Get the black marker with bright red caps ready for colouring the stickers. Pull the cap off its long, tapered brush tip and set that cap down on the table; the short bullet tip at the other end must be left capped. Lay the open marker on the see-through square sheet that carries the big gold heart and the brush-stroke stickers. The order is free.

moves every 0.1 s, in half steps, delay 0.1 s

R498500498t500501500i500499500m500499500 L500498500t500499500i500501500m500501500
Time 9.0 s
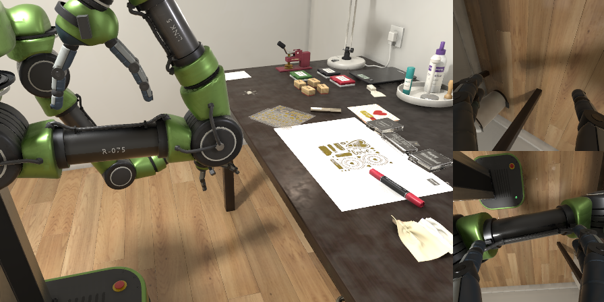C528 R450547395500600500597500524126t500425646i512574647m488574647e493573408 L487696559540588527412545482126t500575645i512426647m488426647e406649503

R498500496498496502500t500509500i500491500m500491500 L498498494500496496500t500491500i500509500m500509500
R498500494492490506500t500512500i500488500m500488500 L499496486498492492500t500488500i500512500m500512500
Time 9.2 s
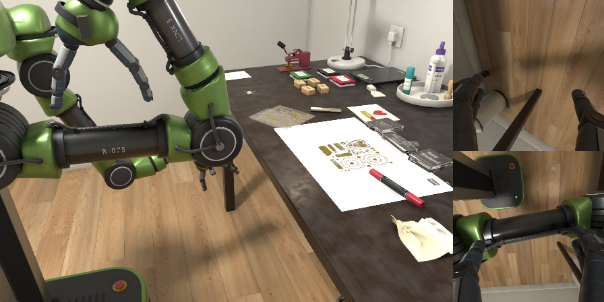C528 R450547395500600500597500524126t500426646i512572647m488572647e493573408 L487696559540588527412545482126t500574646i512427647m488427647e406649503

R501500488483478511500t500511499i500489499m500489499 L497494470495482482500t500489500i500511500m500511500
R503500482475466517500t500510499i500490499m500490499 L498486456491470472500t500489500i500511500m500511500
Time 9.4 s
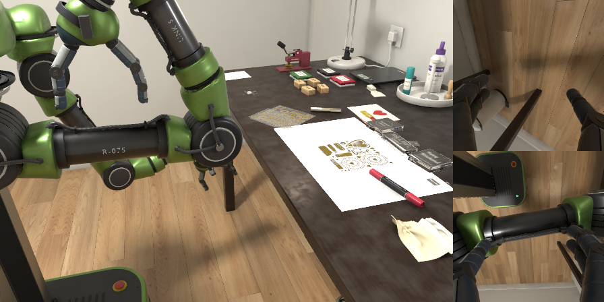C528 R450547395498600497596503527111t500435646i512563647m488563647e492573408 L487696557541587527414547480112t500565646i512436647m488436647e405649502

R515500479467454522500t500511500i500489500m500489500 L495476440486458465500t500489500i500511500m500511500
R529500475461444524500t500512500i500488500m500488500 L494464426480450461500t500489500i500511500m500511500
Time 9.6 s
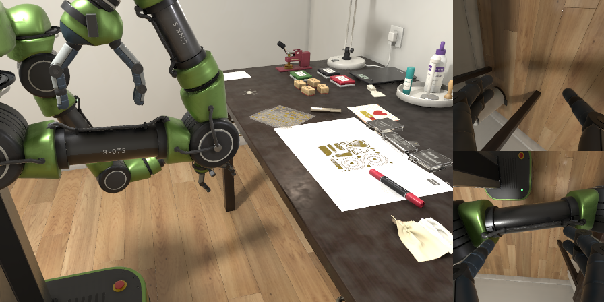C528 R450547393493599490593510536099t500441645i512557646m488557646e491576412 L487695554546584529421553471099t500559646i512443647m488443647e402650500

R549504478457438522500t500504500i500497500m500497500 L490452413474446461500t500489500i500511500m500511500
R567508483459436518500t500513500i500490500m500490500 L489440405470442462500t500489500i500511500m500511500
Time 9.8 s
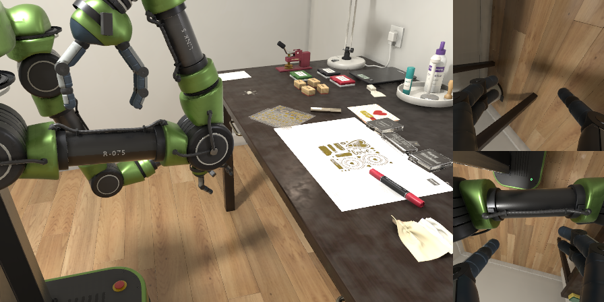C528 R453547390489597477584522549085t500449645i512550647m488550647e488580417 L486692547551580532433560457085t500552646i512449647m488449647e397652497

R582514492463436516500t500502500i500498500m500498500 L489428401464442468500t500489500i500511500m500511500
R596520499467434514500t500512500i500490500m500490500 L489418399459442472500t500500499i500501500m500501500
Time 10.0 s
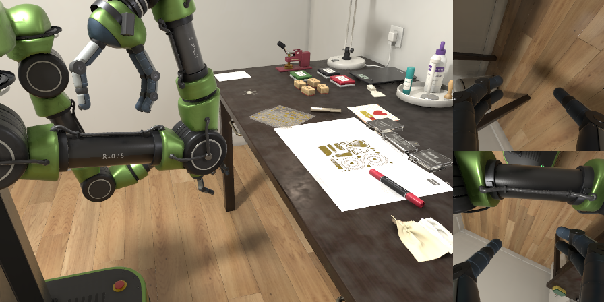C528 R458548389489593464573533561076t500454646i512547647m488547647e484586422 L485687540553577534448562441072t500545646i512456647m488456647e392653493

R608528507471434515500t500498500i500501500m500501500 L491408399457444478500t500492499i500506499m500506499
R618532512473434513500t500498500i500501500m500501500 L495400400453446482500t500496500i500504500m500504500
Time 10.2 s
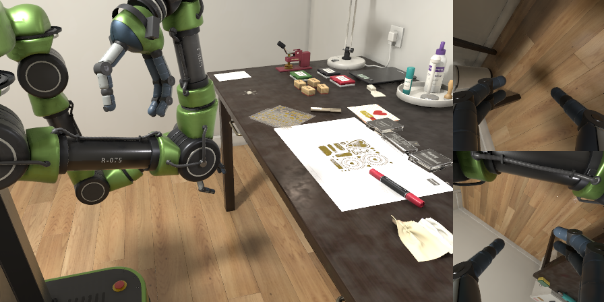C528 R467550389492588453559542569069t500457646i512543647m488543647e480592425 L484680531554577534464557426068t500543645i512459647m488459647e388654491

R627536516477436513500 L501390402451448484500t500495500i500505500m500505500
R633540521483436511500 L509382404449450485500t500491499i500507499m500507499
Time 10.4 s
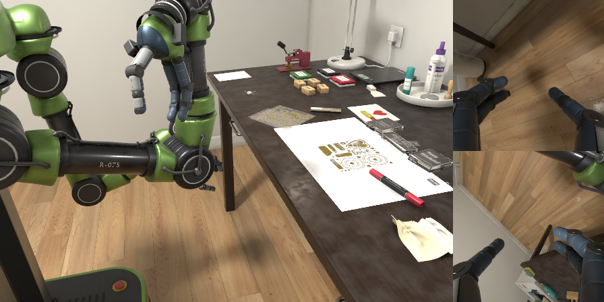C528 R477552389498584446543550576074t500454646i512545647m488545647e476598426 L484671523552579532480548415059t500538645i512462647m488462647e386654489

R641544525487436513500 L515374407448452489500t500483497i500513498m500513498
R645546529491438514500 L521366409446456491500t500501500i500499500m500499500
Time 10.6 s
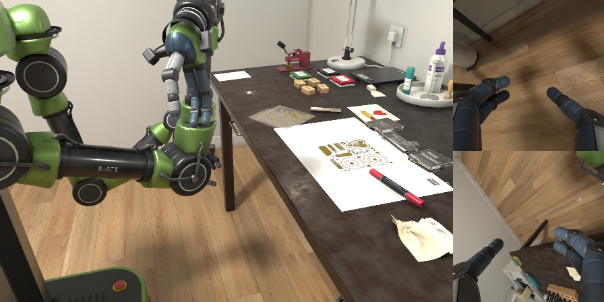C528 R489556391504581442526555579075t500453646i512546647m488546647e474602426 L485662515551581528495536407050t500533645i512466646m488466646e387654489

R651550532497438514500 L524360415448458495500
R652552536503440514500 L528356419448460497500i500494501m500494501
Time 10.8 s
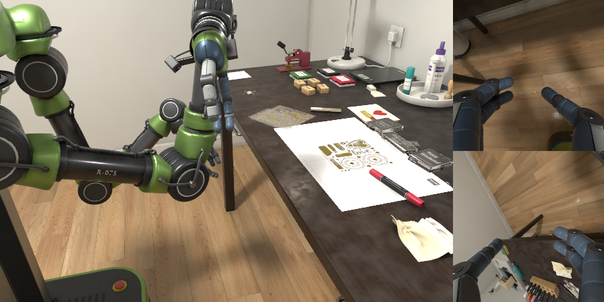C528 R501559394511580441509558581075t500453646i512546647m488546647e473605425 L486651507550584522508521403046t500531645i512468646m488468646e391654490

R654556538509442514500 L532354423452462500500
R652556542513446517500 L538354428454462502500
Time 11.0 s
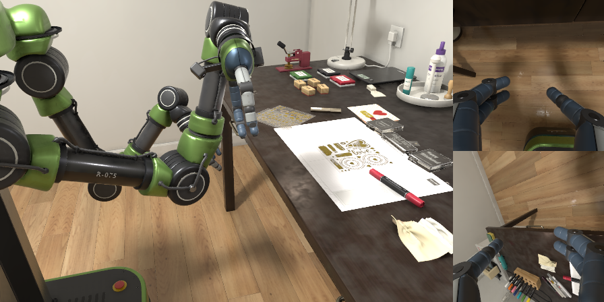C528 R514564397517581444492558581075t500453646i512546647m488546647e473607423 L489639500548586516520507402054t500536645i512465646m488465646e399652492

R650558542517448517500 L543358434458462506500
R646558541521450519500 L553364443460462508500
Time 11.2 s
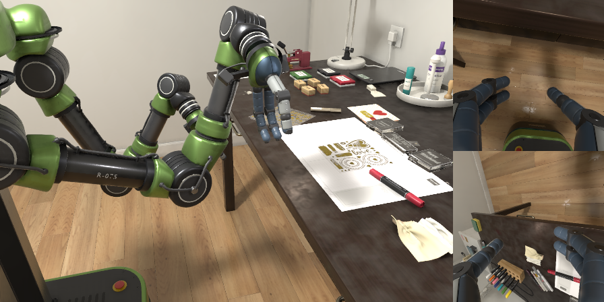C528 R527569401520584450477554581075t500453646i512546647m488546647e474606421 L492627494546588510530495405055t500537645i512465646m488465646e409649494

R644560541525452519500 L567378451463462514500
R640558541527454521500 L580392460467462518500
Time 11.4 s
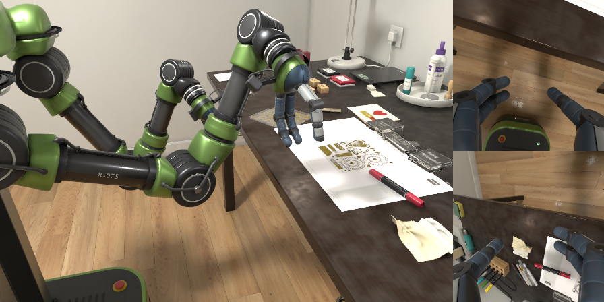C528 R540574404521588458462547580075t500453646i512546647m488546647e477604419 L497616489543590504541485410055t500537645i512465646m488465646e421644494

R636558541529456519500 L596412471473460525500
R632558539531456520500 L609428479478458531500
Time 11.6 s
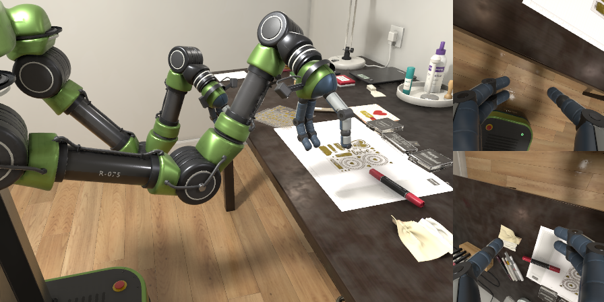C528 R552580408520592467449539577075t500453646i512546647m488546647e480601417 L504607486537593500552480417055t500537645i512465646m488465646e432637495

R624558538533458518500 L621444486482458535500
R618556536535460518500 L629458490486458537500
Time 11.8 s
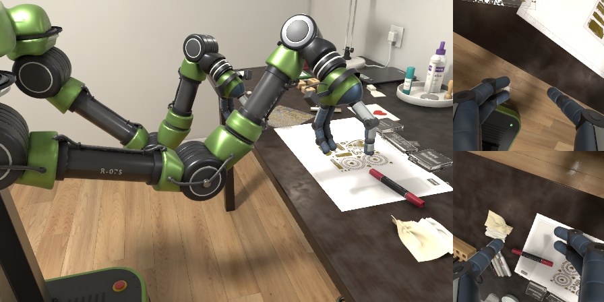C528 R563585412517596477438529573075t500453646i512546647m488546647e483597414 L513601484527596498563480425055t500537645i512465646m488465646e442629494

R610554534537462516500 L632470495490460538500
R601552531537462514500 L630480498492460536500
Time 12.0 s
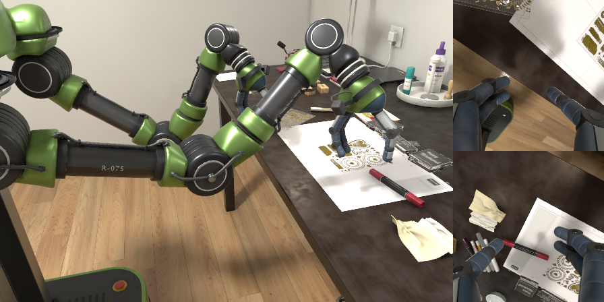C528 R573590416513598488428518567075t500453646i512546647m488546647e487591411 L524598484516599496574485434055t500537645i512465646m488465646e451619493

R589550528536466510500 L620488500494464532500
R575544524532470506500 L606494503497466528500
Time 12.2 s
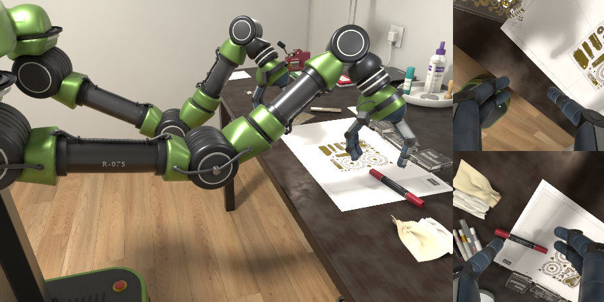C528 R581595419509600499421508560075t500453646i512546647m488546647e490585408 L535596483505600495582493443055t500537645i512465646m488465646e459609492

R557534519528476501500 L584498504497472522500
R539522512522484499500 L560502503499480516500
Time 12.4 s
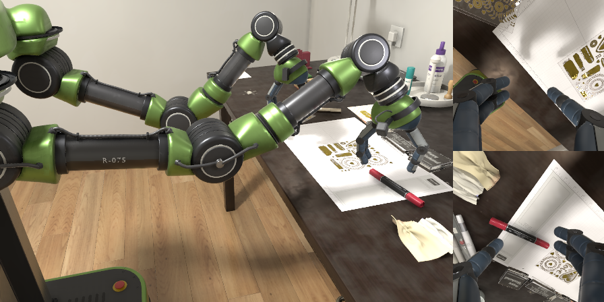C528 R588599421506599508416501554075t500453646i512546647m488546647e492580405 L543596483497600494587500452055t500537645i512465646m488465646e464599491

R522512505514490499500 L534502504500488508500
R510502502
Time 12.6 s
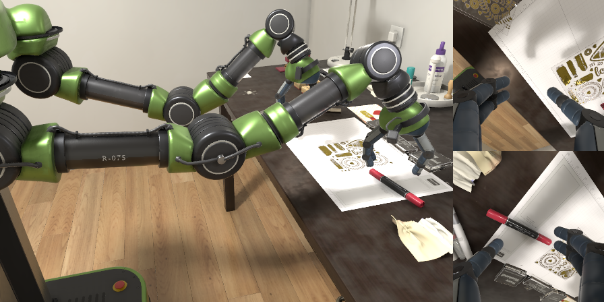C528 R591602423505599515413497550075t500453646i512546647m488546647e494576403 L548596483492599493590504457055t500537645i512465646m488465646e467591491

hold
L500502502500498498500
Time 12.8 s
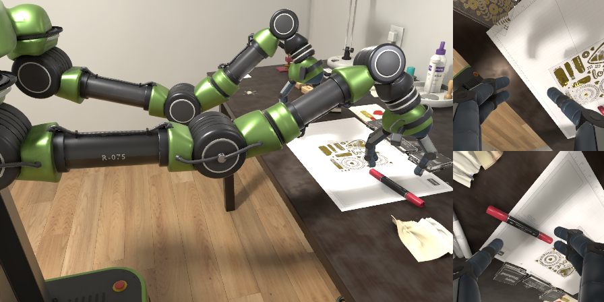C528 R592602423505598517413496549075t500453646i512546647m488546647e494575402 L549596483491599493591505458055t500537645i512465646m488465646e467589491

hold
L498500500
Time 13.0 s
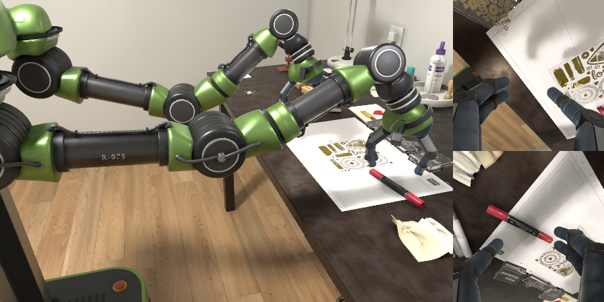C528 R592602423505598517413497548075t500453646i512546647m488546647e494575402 L550596484492599493591504458055t500537645i512465646m488465646e467589491

hold
hold
R496498498 L496498500
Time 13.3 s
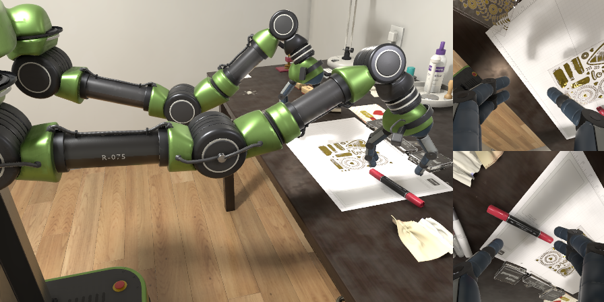C528 R592602423506598517413497549075t500453646i512546647m488546647e494575402 L550596483492599493591504459055t500537645i512465646m488465646e467590491

L494496500
R494496498
hold
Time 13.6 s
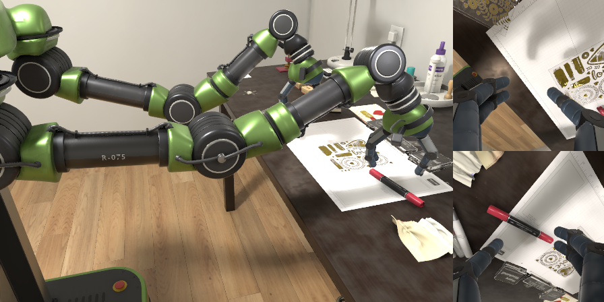C528 R592602423506598517413497549075t500453646i512546647m488546647e494575402 L549596483492599493591504459055t500537645i512465646m488465646e467590491

R496496500
hold
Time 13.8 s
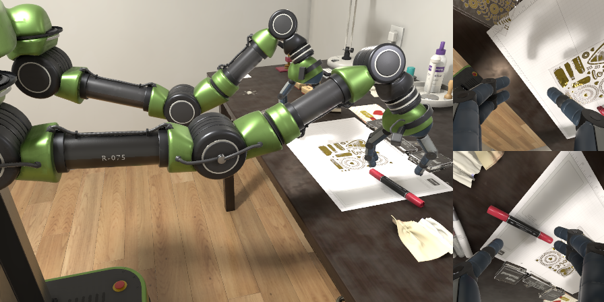C528 R592602423506598517413497549075t500453646i512546647m488546647e494575402 L549596483492599493591504459055t500537645i512465646m488465646e467590491

hold
R498506502500498500500
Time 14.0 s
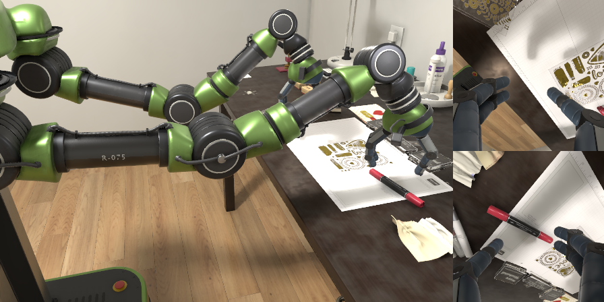C528 R592602423506598517413497549075t500453646i512546647m488546647e494575402 L549596483492599493591504459055t500537645i512465646m488465646e467590491

R498518504498496502500
R498534506496494504500
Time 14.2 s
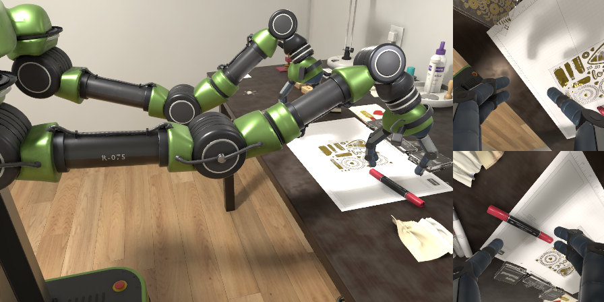C528 R592602423505598517412497548075t500453646i512546647m488546647e494575402 L549596483492599493591504459055t500537645i512465646m488465646e467590491

R500544506496492504500t500504500i500496500m500496500
R500550504496492504500t500512500i500488500m500488500
